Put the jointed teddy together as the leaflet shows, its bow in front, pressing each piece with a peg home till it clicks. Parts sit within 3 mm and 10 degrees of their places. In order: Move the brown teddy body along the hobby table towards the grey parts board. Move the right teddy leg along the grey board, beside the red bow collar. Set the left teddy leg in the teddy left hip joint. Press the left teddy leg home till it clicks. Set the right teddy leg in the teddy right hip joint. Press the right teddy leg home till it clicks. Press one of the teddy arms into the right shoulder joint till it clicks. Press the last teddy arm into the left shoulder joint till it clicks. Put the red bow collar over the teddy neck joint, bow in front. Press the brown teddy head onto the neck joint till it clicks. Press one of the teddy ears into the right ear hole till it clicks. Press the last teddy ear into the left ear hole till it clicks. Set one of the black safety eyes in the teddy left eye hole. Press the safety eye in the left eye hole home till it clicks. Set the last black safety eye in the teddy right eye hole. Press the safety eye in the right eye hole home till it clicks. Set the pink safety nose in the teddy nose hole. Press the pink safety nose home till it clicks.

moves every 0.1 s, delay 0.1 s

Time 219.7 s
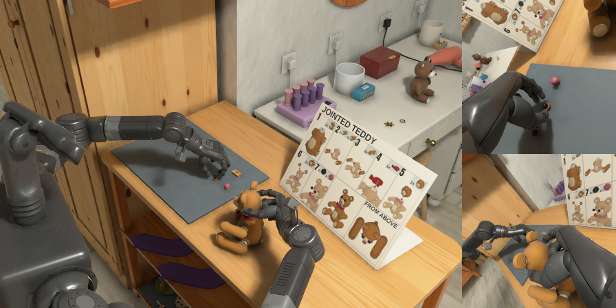C537 R511719484414527544546501589034t514519624i514590624m506545563r490543556l478541551e508719372 L484748550505599514400505497023t515472624i523434626m506434626r490460566l478460559e384702545

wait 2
L501501500
hold
Lt500495500i500506500m500506500
hold
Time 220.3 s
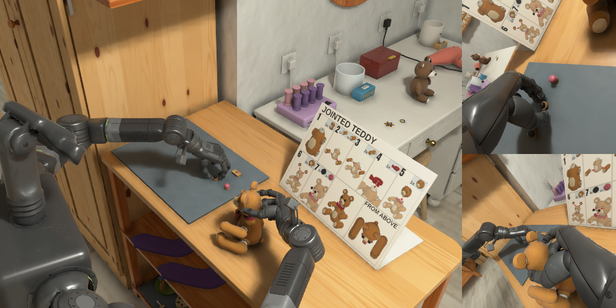C537 R511719484414527544546501589034t514519624i514590624m506545563r490543556l478541551e508719372 L484749550505599514400506497023t515472624i523435626m506435626r490460566l478460559e384703544

Lt500495500i500506500m500506500
Lt500495500i500506500m500506500
Lt500496500
Lt500496500
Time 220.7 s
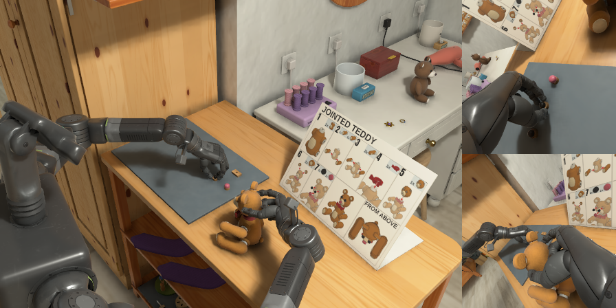C537 R511719484414527544546501589034t514519624i514590624m506545563r490543556l478541551e508719372 L484749550505599514400506497009t515466624i524442626m506442626r490460566l478460559e384703544

Lt500494498i499505498m500503498
Lt501492497i499506498m500504497r500500498l501500499
L502497500499500500500t501490497i499508498m500507497r500500497l501500498
L501487500498500498500t501490497m499508497
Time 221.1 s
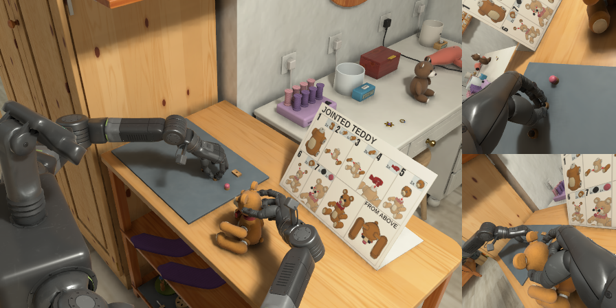C537 R511719484414527544546501589034t514519624i514590624m506545563r490543556l478541551e508719372 L484749550505599514400506497006t515464624i524443626m506443626r490459565l479460559e384702544

L501477498496499494500t501489497i499508497r500500497l500500498
L501474494492498489500t501487496r500500497l500500498
L501476487489498486500t501490497i498505498m500504498l500500498
L501480482488498485500t501492498i498505498r500500497l501499498
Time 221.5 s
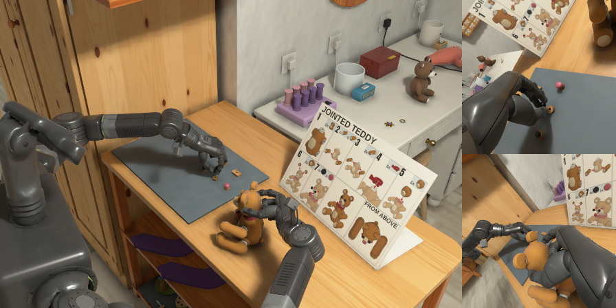C537 R511719484414527544546501589034t514519624i514591624m506545563r490543556l478541551e508719372 L485740548515599507401516494004t515464624i525445626m506446625r490460561l479460556e378701545

L502483478488497485500t501493498m500502499l501499498
L502486475488497485500t501494498i499505498m500502499r500499498l500499498e467494499
L501488473488497484500i499504499
L501491472488498484500t501495499
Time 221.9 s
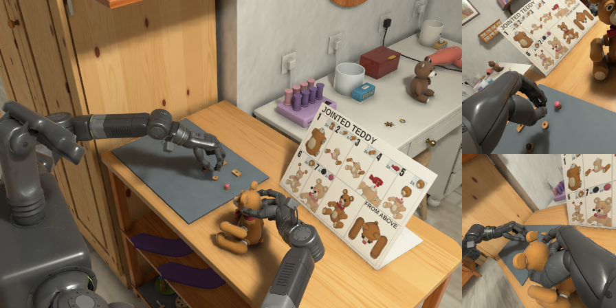C537 R511719484414527544546501589034t514519624i514591624m506545563r490543556l478541551e509719372 L485732539536593492407535486005t515464624i524445626m506446625r490459559l479459553e370701545

L501493471488498484500t501493498
L501493471488498485500i499506498r499499500
L500494470488498485500i499505498
L500494469488498484500t501495498
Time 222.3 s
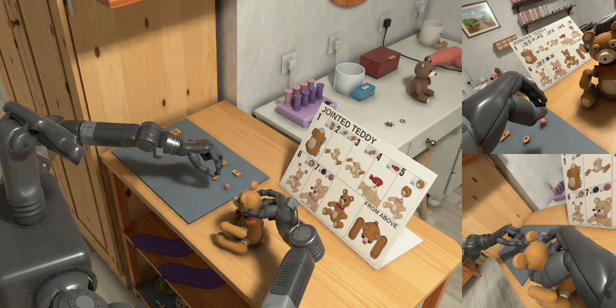C537 R511719484414527544546501589034t514519624i514591624m506545563r490543556l478541551e509719372 L486728527556580479417551476005t515464624i524444626m506445625r490458559l479459553e365705543

L501494469488498484500t501495499m500501500l500500501
L501493471488498485500r500500501
L502494472488497485500t502491498i498505498m500503499
L502494473488497484500r500500499l501500499
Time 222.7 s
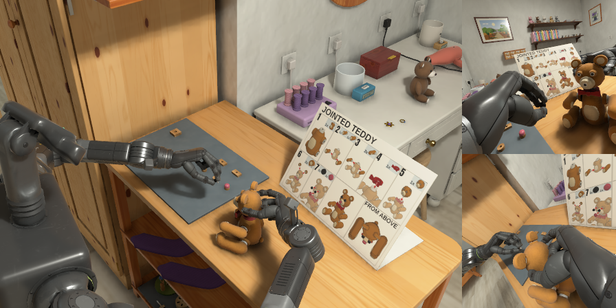C537 R511719484414527544546501589034t514519624i514591624m506545563r490543556l478541551e509719372 L485724514572562469431563465005t515465624i524445626m506445626r490458559l478459554e362723535

L503494473488497484500t502493498m500502499
L505494473488497484500t501495498i499505498r500500499
L507495473487496484500t501496499i499504499m500501500r500500501l500500501
L510495473487497484500t501496499r500500502l500501502
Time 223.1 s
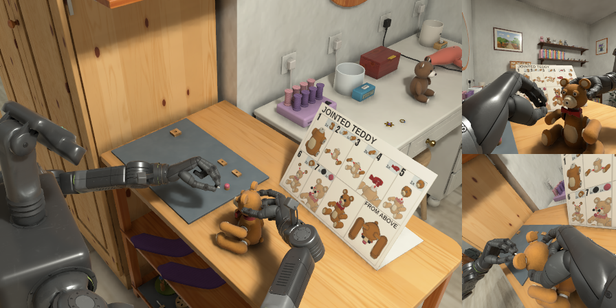C537 R511719484414527544546501589034t514519624i514591624m506545563r490543556l478541551e509719372 L486720503585539464447570451005t515465624i524444626m506445625r490458558l479459553e364747516

L514497474488497485500t501493498i499505499m500502499
L517498477489497486500t501494498l501500500
L519500482491498489500t501495498i499504498m500501499l501500500
L519502486494499492500t501496499
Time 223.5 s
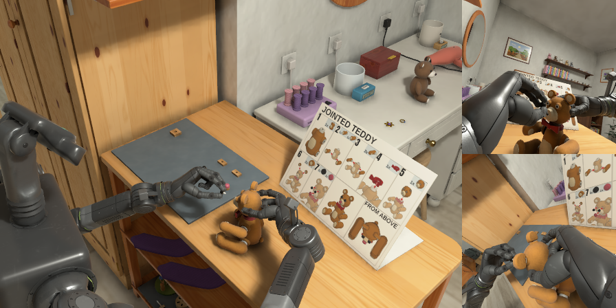C537 R511719484414527544546501589034t514519624i514591624m506545563r490543556l478541551e509719372 L492717493592515463464570438005t515465624i524444626m506445625r490458560l478460554e373761492

L515502491496499495500i499503499r500500501l500500501
L509501496t501492498i499505498m500502499
Lt502488496i498507497m500504498r500500499l500500499
Li498508497r500499497l500499498
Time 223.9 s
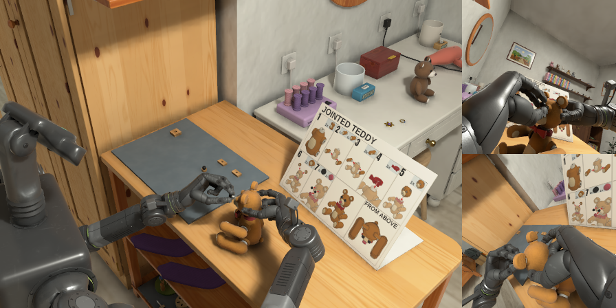C537 R511719484414527544546501589034t514519624i514591624m506545563r490543556l478541551e509719372 L496716490593507463469569435005t515464624i524444626m506445625r490458561l478460555e377763486

Lt501489497i498507498
L502502499t501488496i498508497m500505498r500499497l501499498
L501503498500498499500l500499498
L501505497499496498500t502489496m500504498r500499498
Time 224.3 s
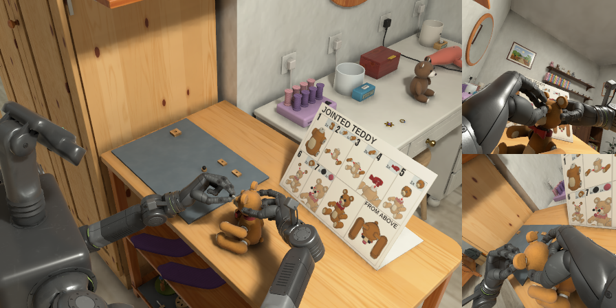C537 R511719484414527544546501589034t514519624i514591624m506545563r490543556l478541551e509719372 L496717490593507464469569435004t515464624i524444626m506445625r490457558l478459553e377764485

L502504498t502490497i499507498m500504499
L504503498t501491498
L505502499500499500500
L505502498t501492498m500503499
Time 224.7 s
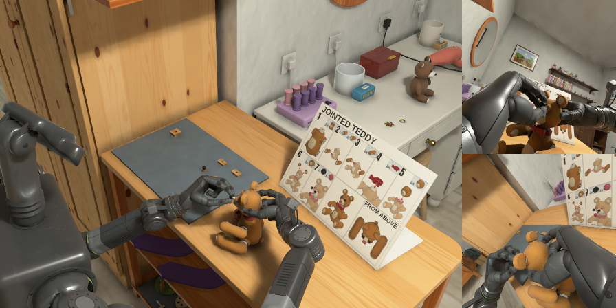C537 R511719484414527544546501589034t514519624i514591624m506545563r490543556l478541551e509719372 L496717489594505467472569433004t515464624i524445626m506445626r490457556l478458551e378765480

L505501498t501493498i498505498m500502499
L505501498t501495498i498504498m500501499r500501501l501501501
L505501498t501496499i499503499r500501503l501501502
L505502498t501496499r500502504l501502503
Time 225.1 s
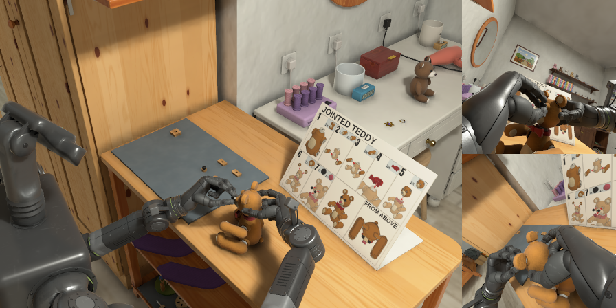C537 R511719484414527544546501589034t514519624i514591624m506545563r490543556l478541551e509719372 L498717489594505467473569433005t515465624i524445626m506445626r490457557l478458552e379765479

Ll501501503
L503501499r500501502
hold
Lt501497499m500501500r500500501l500500501
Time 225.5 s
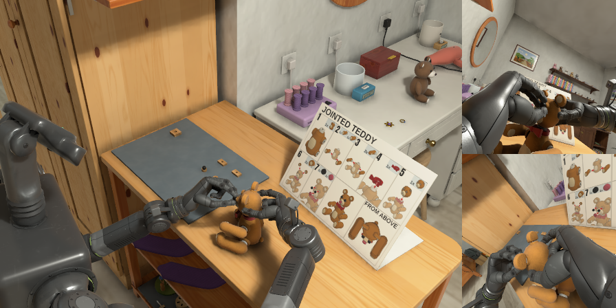C537 R511719484414527544546501589034t514519624i514590624m506545563r490543556l478541551e509719372 L498717488594505467473569433005t515465625i524445626m506445625r490459561l479460555e380765478

Li499502499r500500502
Lt500498500i500501500r500500501
Lt500499500i501500500m500500499r500500499l500500499
Lt500501500i500499500m500499500
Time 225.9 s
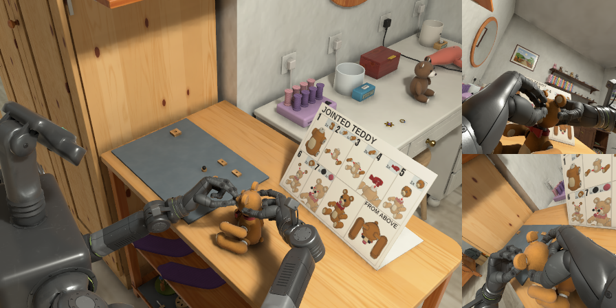C537 R511719484414527544546501589034t514519624i514590624m506545563r490543556l478541551e509719372 L498717488594505467473569433006t515466625i524445626m506445626r490459562l479460556e380765478

Lt500502500i500498500m500498500
Lt500502500i500497500m500497500
Lt501503500i500497500m500497500
Lt501504500i499494500m500493500r500500502l500500502
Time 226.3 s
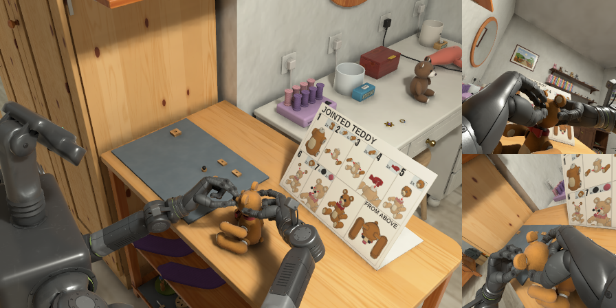C537 R511719484414527544546501589034t514519624i514590624m506545563r490543556l478541551e509719372 L498717488594505467473569433010t514468625i525442626m506442625r490459561l478460555e380765478

Lt501503500m500495500
Lt500500499r500500503
Lt500499500l500500502
L501502501500503499500r500500502
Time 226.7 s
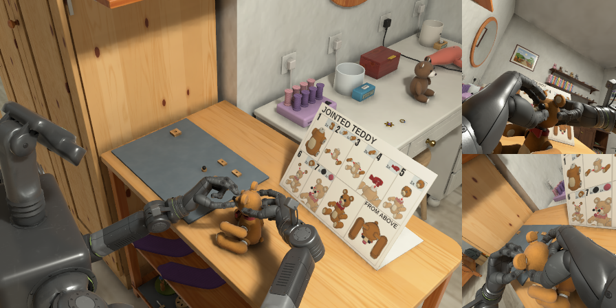C537 R511719484414527544546501589034t514519624i514590624m506545563r490543556l478541551e509719372 L498717488594505467473569433018t515470624i524437626m506437625r490459563l478460557e380765478

L499502503499508498500r500500502
L497503504499510497500l501500501
L497502505499510497500r500501501
L498502503499508498500r500501501
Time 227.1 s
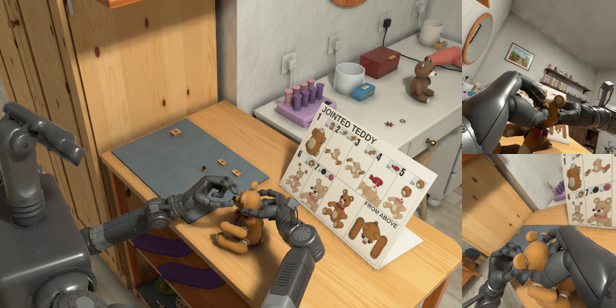C537 R511719484414527544546501589034t514519624i514590624m506545563r490543556l478541551e509719372 L497717489591502458469569435018t515470625i524437626m506437625r490459565l479460558e377762490

Ll500501501
hold
hold
hold
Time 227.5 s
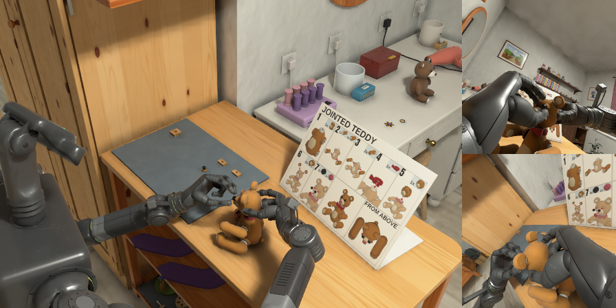C537 R511719484414527544546501589034t514519624i514590624m506545563r490543556l478541551e509719372 L496717489588500453466569436018t515470625i524437626m506437625r490460566l479461559e377761493

L501503500499499499500t500496500i500505500m500503500
L501504500t500494500i500507500m500505500
Rt503539485 L501504500499499499500t500494500m500505500
L502502500t500494499i500507499m500506499
L505502499t500494500i500507500m500505500
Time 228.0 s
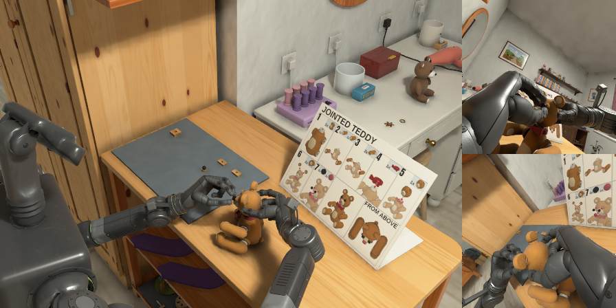C537 R511719484414527544546501589034t514519624i514590624m506545563r490543556l478541551e509719372 L496718489589499454468569435007t515464625i524443626m506442626r490460566l479461559e376762491

L508501497t500495500m500505500
L510501496t500497500m500499500
L511502495t500493497i499504498m500504497r500500499l500500499
L511503495t500494497r500499498
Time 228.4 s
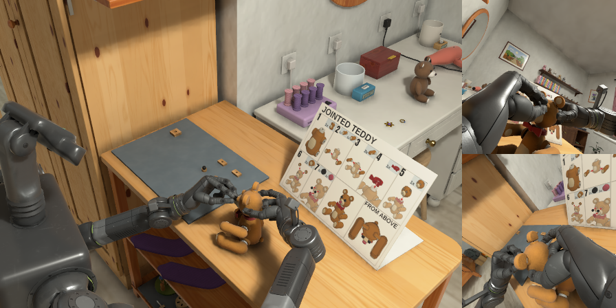C537 R512719484415527544546501589034t513519624i514591624m506545563r490543556l478541551e509719372 L498717489589498454468569435000t516460625i524448626m506444626r490460566l479461559e379762490

L511503494l500500498
L511503494
L511503495
hold
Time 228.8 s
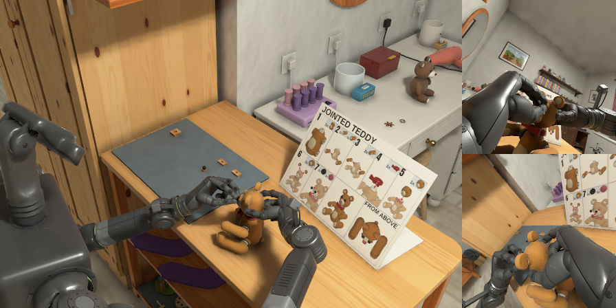C537 R513719483415527545547501589034t513519623i514591623m506545563r490543556l478541551e509719372 L500717488589498454468569435000t516460624i524448626m506443625r490459564l478461558e381763489

hold
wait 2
L502504499
L496504502
L493503504
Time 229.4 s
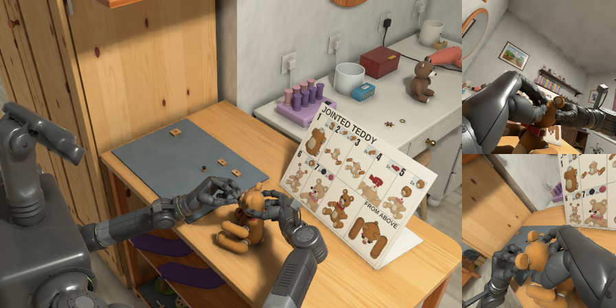C537 R512719483415527544546501589034t513519623i514591624m506545563r490543556l478541551e509719372 L499717488589498454468569435000t516460624i524448626m506443625r490459564l478461557e379762490

L493502504
L496502502
Lr500500499
L501501500t501496499
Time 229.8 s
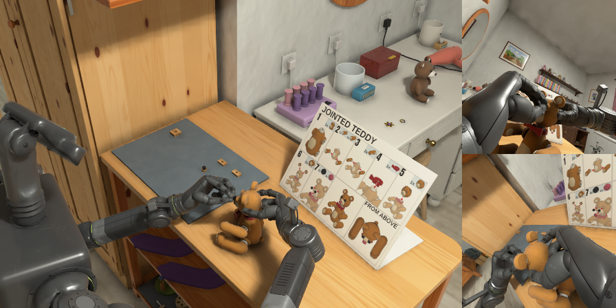C537 R511719484414527544546501589034t513519623i514591624m506545563r490543556l478541551e509719372 L496718489589499454468569435000t515458623i524449625m506447624r490459564l478461557e377762491

Lt501495498i499503499m500501500r500500499l501499499
Lt501494498i499504499m500502500r500500499
Rt505538486 Lt501493497i499504498m500502499
Lt501492497i499505498m500503499r500500499l500500499
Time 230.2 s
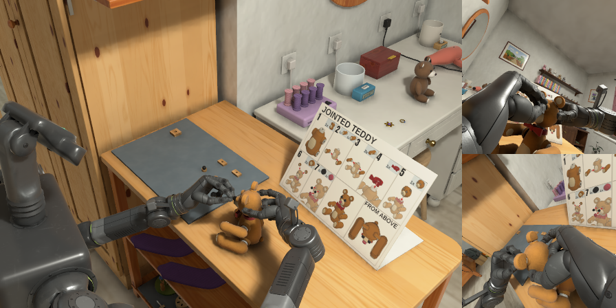C537 R511719484414527544546501589034t513519623i514591624m506545563r490543556l478541551e509719372 L496718489589499454468569435000t515457623i524450625m506448624r490459563l479460557e377762491

L501503501t501491497i498506498
Lt501494498i499504498m500502499r500500497l500500498
Lt501500500i499501499m500499500l500499498
Lt501500500
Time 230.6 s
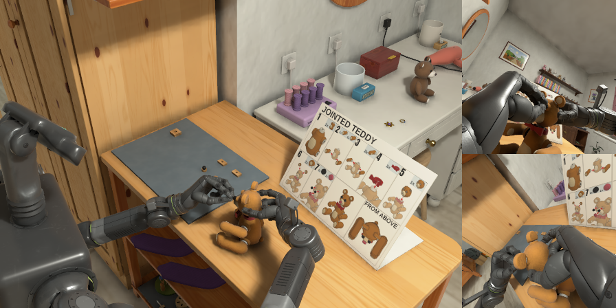C537 R511719484414527544546500589034t514519623i514591624m506545563r490543556l478541551e509719372 L496718490589498454468569435000t515457623i524449625m506448624r490459560l479460555e376762491

Lr499499499
Li500502500
L496501503t501500500i500501500m500499500r500500501l500501501
L485501508t500505501i500495501m500495501r500500502l500500502
L477502514501499504500t500511501i501487501m500490501r500500504l500500502
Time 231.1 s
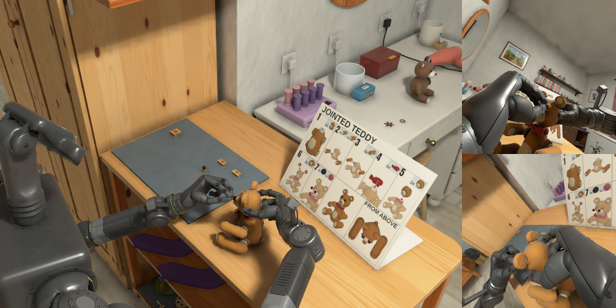C537 R511719484414527544546500589034t515519623i514591624m506545563r490543556l478541551e509719372 L493718491589498454468569435000t515459623i524448625m506445624r490459561l478460555e374761492

L476502516502496510500t500513501i501487501m500489501r500500504l500500502
L480501518502494515500i500491500
L484503520502493517500i499496499r500500502l500500502
L488504522503493518500
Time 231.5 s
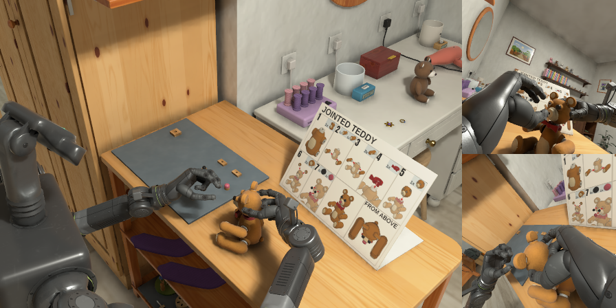C537 R511719484414527544546500589034t515519623i514591624m506545563r490543556l478541551e508719372 L484719498591516461461564434021t515471624i524436626m506435625r490459564l478460557e363757499

L492505525503492518500r500501501e475477530
L495505526503492518500r500501501e480475533
L497505527503492518500l501501501e484474533
L499505526503493519500e488473532
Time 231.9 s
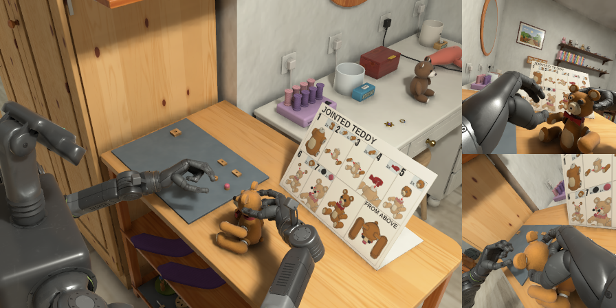C537 R511719484414527544546500589034t515519623i514591624m506545563r490543556l478541551e509719372 L481721509587539471453556432022t515472624i523435625m506434625r490460566l478460558e359749511

L501505527503492519500e492471532
L502505527503492518500l500501501e494470530
L502505527503492518500e497470529
L502505528503492519500e499471527
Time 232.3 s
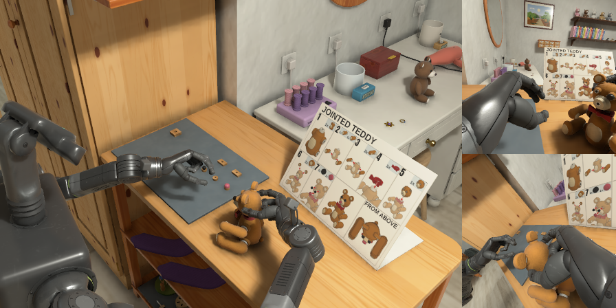C537 R511719484414527544546500589034t515519623i514591624m506545563r490543556l478541551e508719372 L480724521577561482447546429022t515472624i523435625m506434625r490460566l478461560e363739523

L502505528503492519500
L503505528503492519500
L503505528503492519500
L503505528503493518500
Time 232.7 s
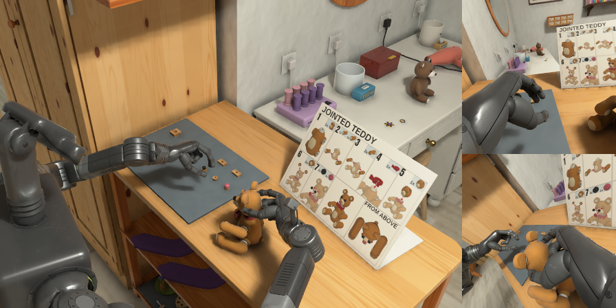C537 R511719484414527544546500589034t515519623i514591624m506545563r490543556l478541551e508719372 L479726532560580492444535425022t515472624i523435625m506434625r490460566l478461560e370732531

L502505528503493518500
L502507527503492518500
L503507527503492519500
L503508527503492519500
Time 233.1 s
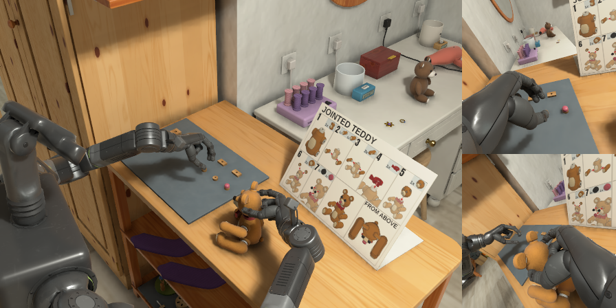C537 R511719484414527544546500589034t515519623i514591624m506545563r490543556l478541551e508719372 L479729544538592501445524420022t515472624i523435625m506434625r490460566l478461560e380726535

L502509527503492518500
L501512526503492518500
L501514525503493518500
L501517522503493518500
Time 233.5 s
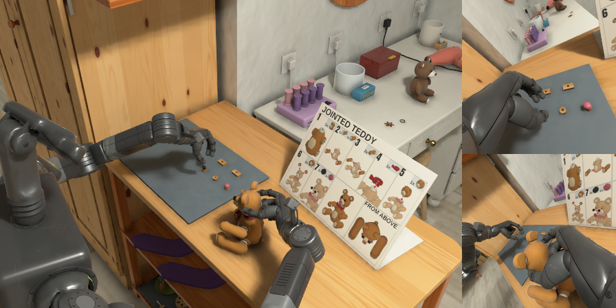C537 R511719484414527544546501589034t515519623i514591624m506545563r490543556l478541551e508719372 L478733554514599507449513415022t515472624i523435625m506434625r490460566l478461560e390722537

L501520518503493518500
L500522512502493515500
L500522507502495511500
L500518504501497507500
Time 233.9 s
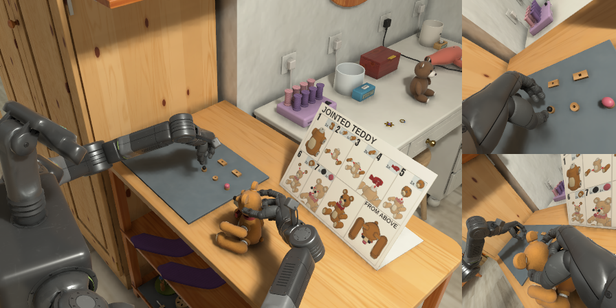C537 R511719484414527544546501589034t515519623i514591624m506545563r490543556l478541551e508719372 L476741560492599510455506411022t515472624i523435625m506434625r490460566l478461560e397721535

L501510502501499503500
hold
hold
hold
